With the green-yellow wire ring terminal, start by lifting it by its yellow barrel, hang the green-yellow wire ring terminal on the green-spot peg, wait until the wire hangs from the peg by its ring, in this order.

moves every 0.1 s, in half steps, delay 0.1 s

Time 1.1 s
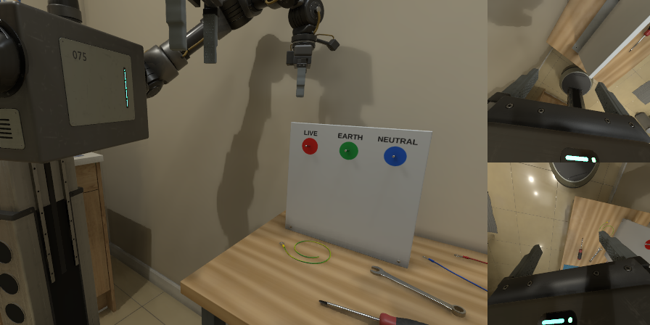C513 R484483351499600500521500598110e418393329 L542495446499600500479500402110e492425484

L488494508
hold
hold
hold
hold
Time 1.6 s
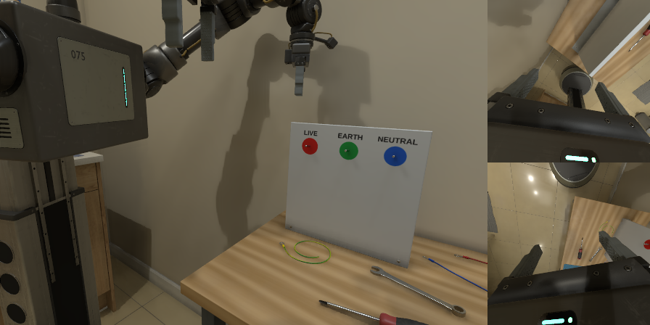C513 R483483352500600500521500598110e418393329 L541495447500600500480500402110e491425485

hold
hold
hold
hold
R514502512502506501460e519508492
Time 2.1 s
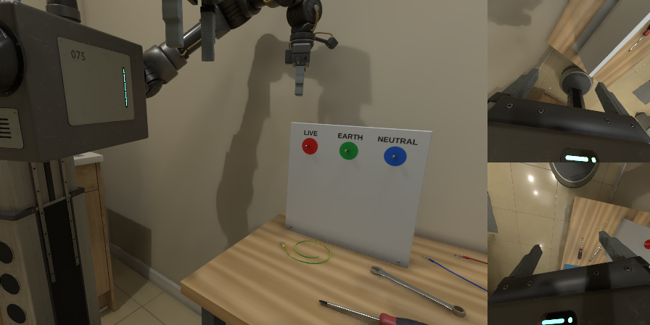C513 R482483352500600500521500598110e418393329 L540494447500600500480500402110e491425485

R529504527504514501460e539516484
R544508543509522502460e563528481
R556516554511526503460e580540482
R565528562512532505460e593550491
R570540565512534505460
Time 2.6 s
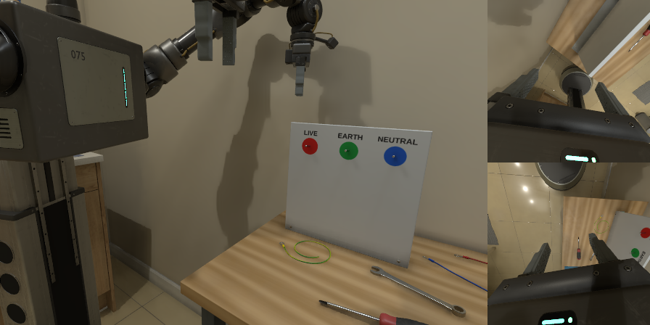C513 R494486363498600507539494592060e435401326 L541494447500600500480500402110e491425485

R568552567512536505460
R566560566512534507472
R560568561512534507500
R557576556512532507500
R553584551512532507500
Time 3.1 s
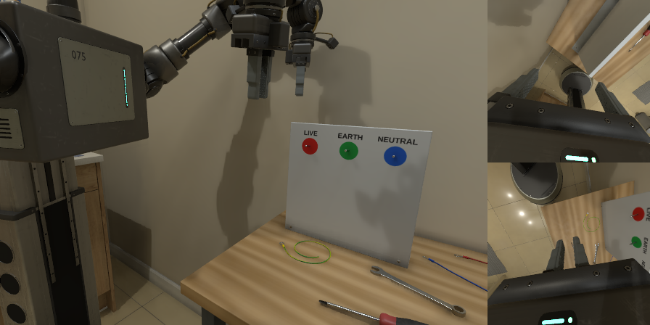C513 R510501379496598518565489575018e456416331 L541494447500600500480500402110e491425485

R550586548512530507500
R545590545511530507500
R542594542511528507500
R536596537509528508500
R533600532509526508500
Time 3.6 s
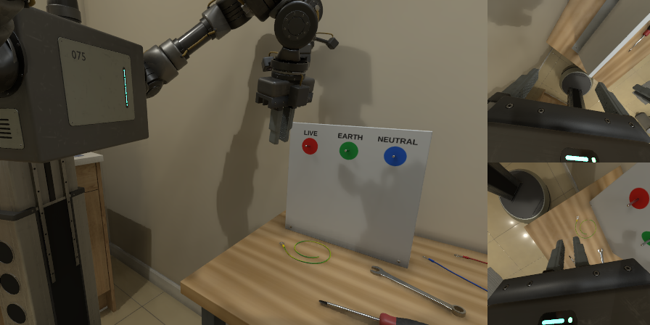C513 R521524390494596528583489555018e472437334 L541495447500600500480500402110e491425485

R527602527509526508500
R524604524509526508500
R521606521509524508500
R518606518509524510500
R513608515507524510500
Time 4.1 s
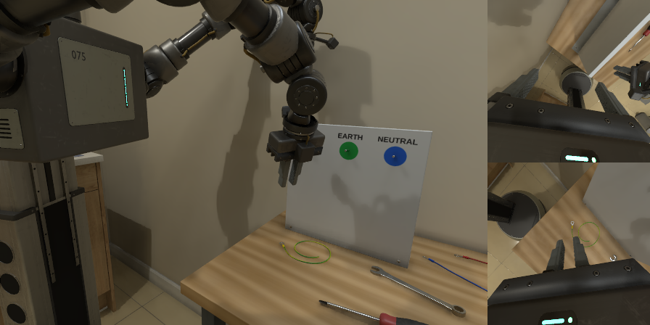C513 R527551396493593536594494534018e482460336 L541494447500600500480500402110e491425485

R510604512507522508500
R507596508507520508500
R504580505506516507500
R501558504504512505500
R501540502503508503500
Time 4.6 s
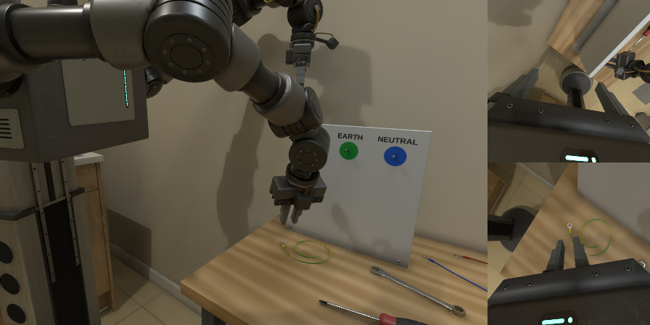C513 R529573398492590542598500519018e484479338 L541495447500600500480500402110e491425485

R500520500
hold
hold
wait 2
R499510504500502500500
R498524509500504500500
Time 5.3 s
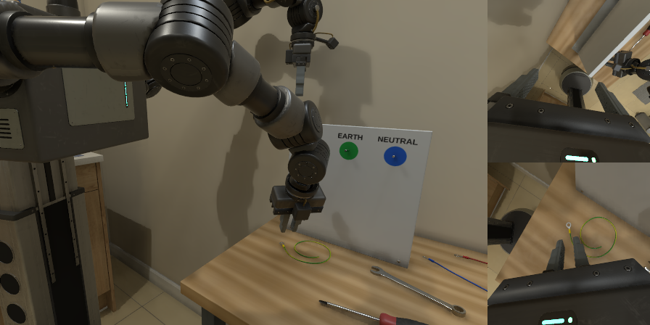C513 R529576398492590543599500517018e484482338 L541495447500600500480500402110e491425485

R498536515500504500500
R498542520500504500500
R498544521499504498500
R498544520
R497536518
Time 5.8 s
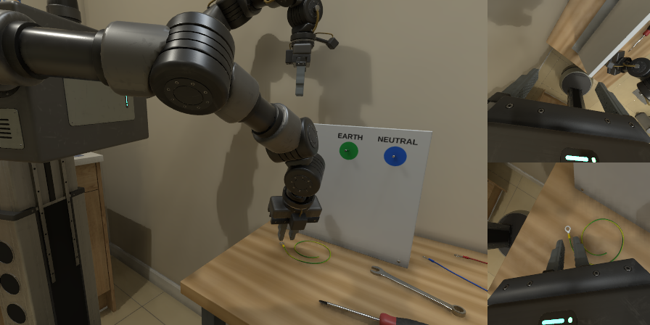C513 R529586402494590543599500514018e484491343 L541495447500600500480500402110e491425485

R498530513500500500500
R498518509
R497512505e497516503
Re499514498
R500502500
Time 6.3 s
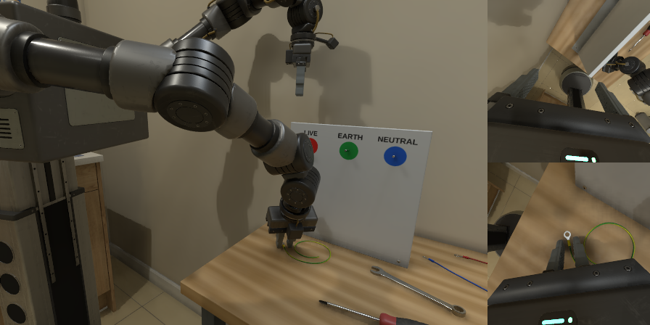C513 R528591405494590543599500514018e484496345 L541495447500600500480500402110e491425485

hold
hold
hold
R500500500500500500482
hold
hold
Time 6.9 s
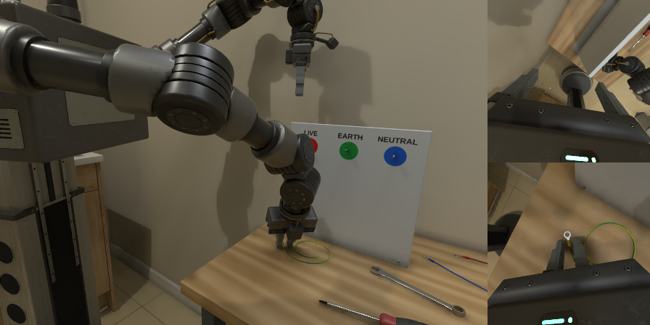C513 R528591405494590543599500514018e484496345 L541495447500600500480500402110e491425484

hold
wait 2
R500496500
R498490499
R496480493
R490470486
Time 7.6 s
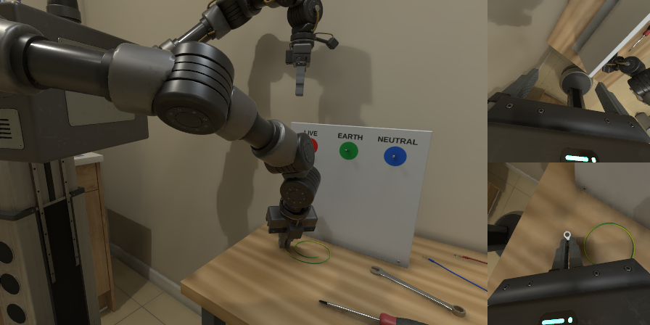C513 R528590405494590543599500514004e484494344 L541495447500600500480500402110e491425484

R485460477
R479454471
R478450469
R482452476
R490460486
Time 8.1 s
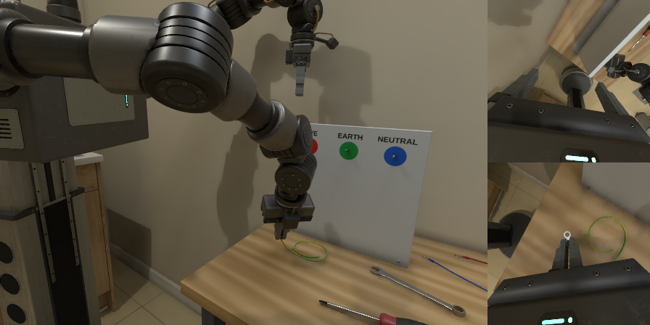C513 R524579399495590543599499513004e484484332 L541495447500600500480500402110e491425484

R494470495
R498480499
hold
hold
hold
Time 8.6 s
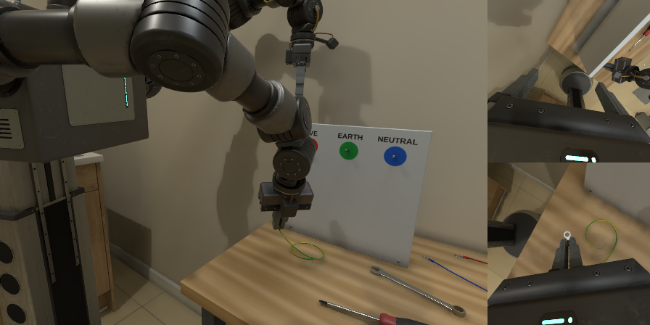C513 R523574397494590543599500514004e483481330 L541495447500600500480500402110e491425484

R508496500506504498500
R519492501513506496500
R531484499522510496500
R539478497527514494500
R541472496533516492500
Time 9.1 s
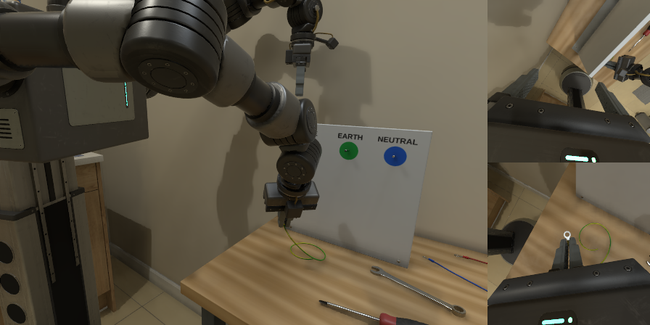C513 R527572398499585553600497508004e483483326 L541495447500600500480500402110e491425484

R539468497535518492500
R537462497535518492500
R535458500537518491500
R533458498537518491500
R531456499537518491500
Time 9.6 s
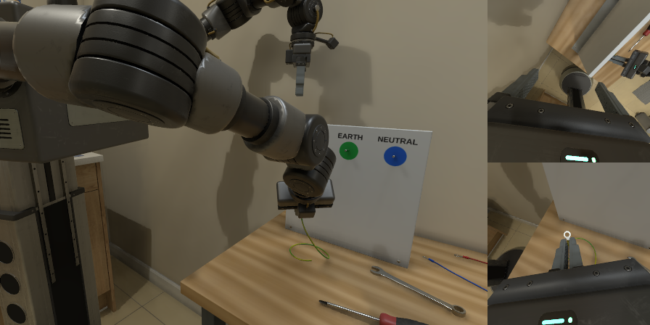C513 R538562397516563576599489489004e477493310 L541494447500600500480500402110e491425485

R529454500537516491500
R527454500537516491500
R527454498537518491500
R527452498536518489500
R527452500534518490500
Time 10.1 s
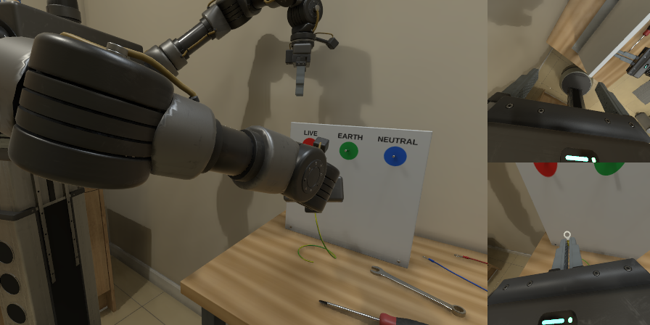C513 R545550397532534588595488470004e471505302 L541495447500600500480500402110e491425485

R527452500535518492500
R527452500537518491500
R527452500537518491500
R527450498535520492500
R525450499535520492500
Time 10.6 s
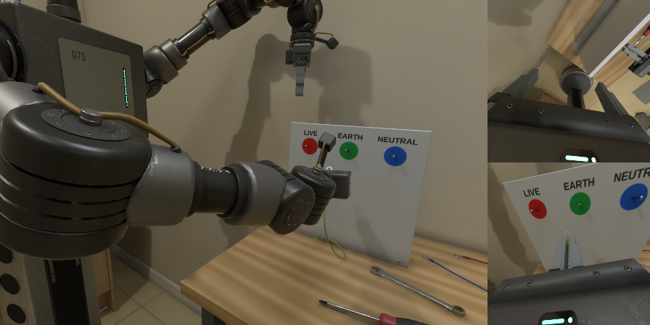C513 R552537396548504588588493453004e466517301 L541495447500600500480500402110e491425484

R521456500531518493500
R517464501527514494500
R513472500520510496500
R508482500513508496500
R504488499
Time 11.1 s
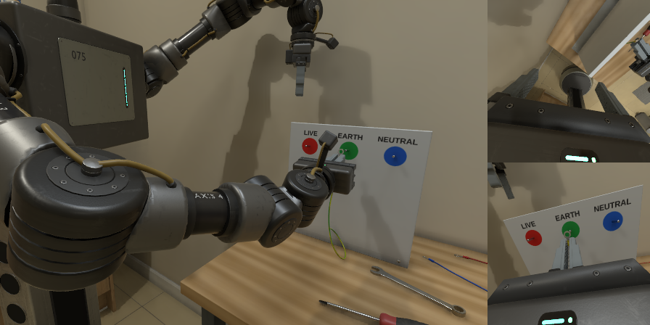C513 R556529396557484580581500442004e464525305 L541495447500600500480500402110e491425484

hold
hold
hold
hold
hold
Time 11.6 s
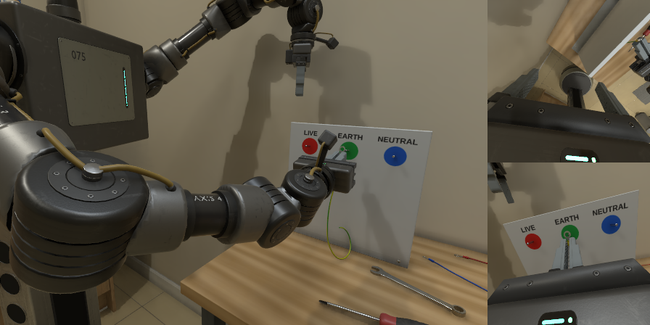C513 R556528396558483580581500441004e464526305 L541495447500600500480500402110e491425484

hold
hold
hold
hold
hold
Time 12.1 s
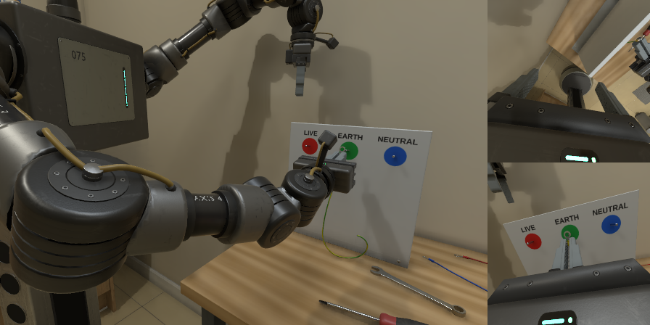C513 R556528396558483580581500441004e464526305 L541495447500600500480500402110e491425484

hold
hold
hold
hold
hold
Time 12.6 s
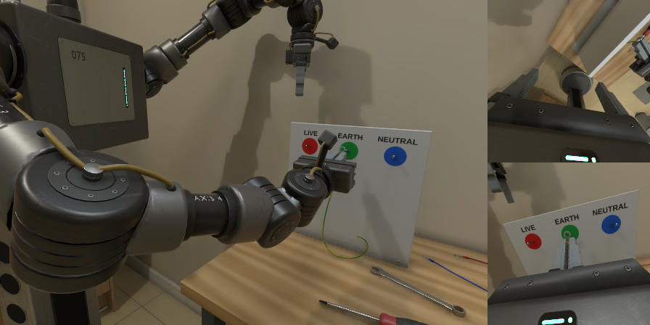C513 R556528396558483580581500441004e464526305 L541495447500600500480500402110e491425484

hold
hold
hold
R506504507
R510506514
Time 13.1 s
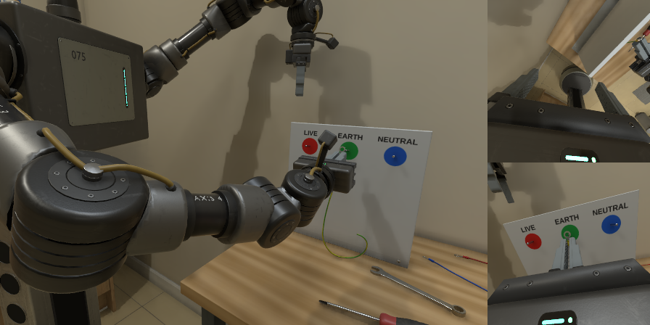C513 R557529396558483580581500441004e464526306 L541494447500600500480500402110e491425484

R514508519
R514506519
R513504515
R510502512
R508502512
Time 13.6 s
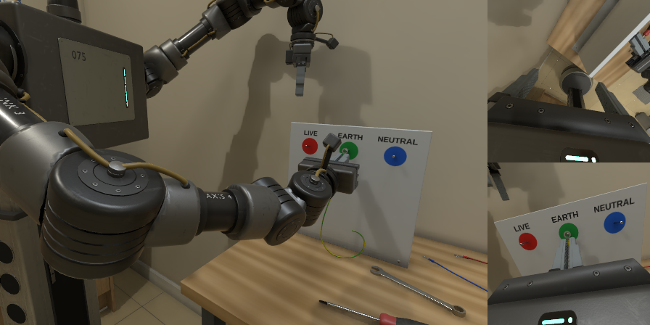C513 R560530400558483580581500442004e467526311 L541495447500600500480500402110e491425484

R508502512
R510502512
R510502514
R508502512
R505502509
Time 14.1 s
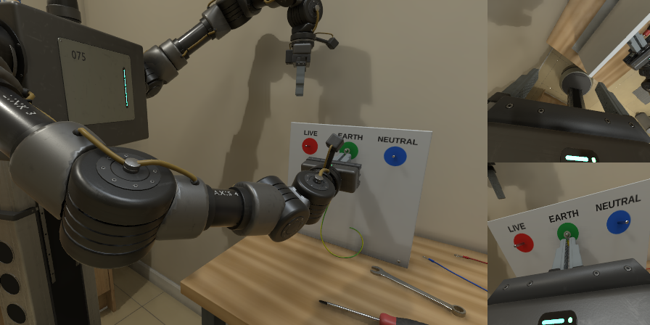C513 R562531404558483580581500442004e468527316 L541495447500600500480500402110e491425484

hold
hold
R500500500
hold
hold
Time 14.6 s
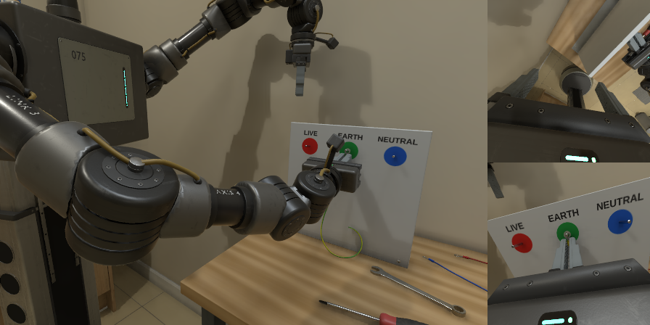C513 R563531404558483580581500441004e469527317 L541495447500600500480500402110e491425484

R500500500500500500534
hold
hold
hold
hold
hold
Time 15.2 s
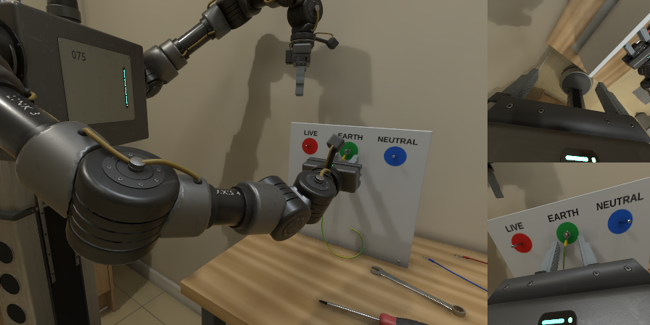C513 R563531404558483580581500441039e469527317 L541495447500600500480500402110e491425484

hold
R494498495
R490498488
R482496474
R471496461
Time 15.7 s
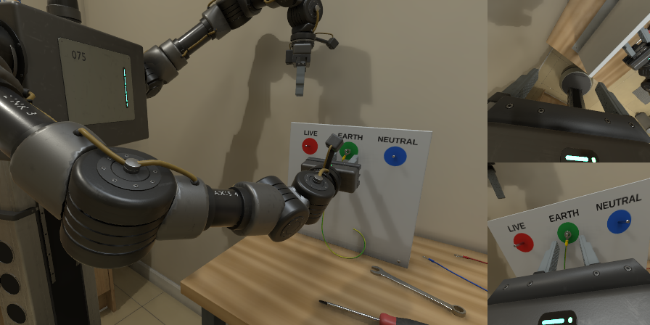C513 R562531403558483580581500441038e468527315 L541495447500600500480500402110e491425484

R461496445
R450498431
R450500429e459492425
R457502440
R468502455
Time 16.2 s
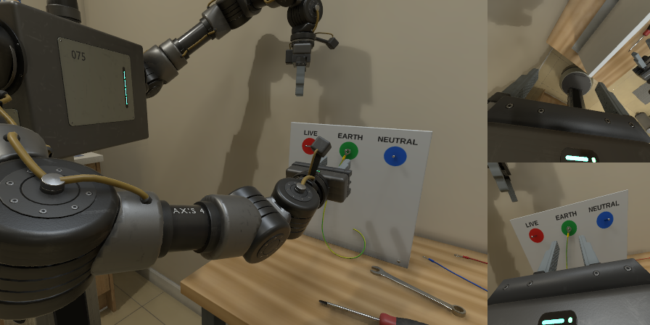C513 R550530386558483580581500441038e458526296 L541494447500600500480500402110e491425485

R476504470
R487502483
hold
hold
R500500500
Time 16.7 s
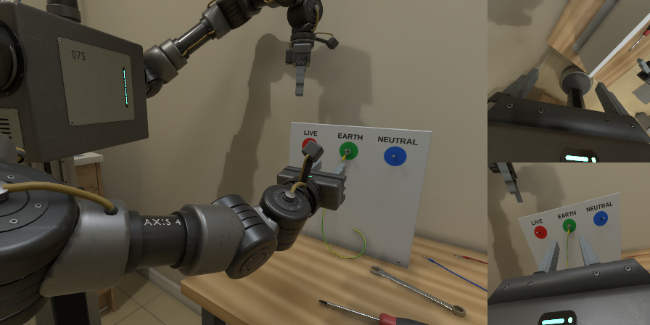C513 R547531382558483580581500441038e455526292 L541495447500600500480500402110e491425485

hold
hold
hold
hold
hold
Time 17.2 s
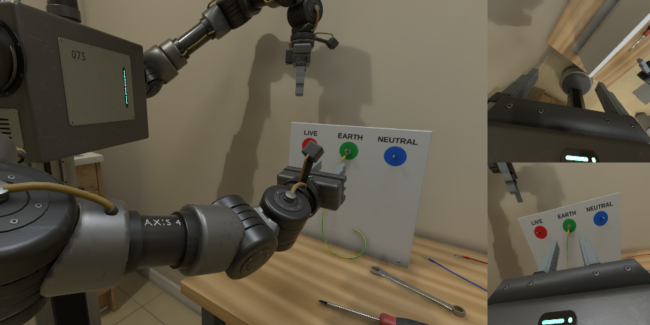C513 R547531382558483580581500441038e455526292 L541494447500600500480500402110e491425485

hold
hold
hold
hold
hold
